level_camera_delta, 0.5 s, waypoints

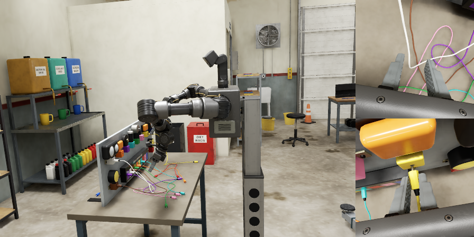R -234 526 2401, -57 81 11, 20 0 98, 14. L -188 601 1757, -49 87 7, 16 0 99, 33. Base. Camera 1584, -1 17 98, 100 5 0

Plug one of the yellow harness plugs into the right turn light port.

R477499505501501503493 L500500499501501501500 B500500499
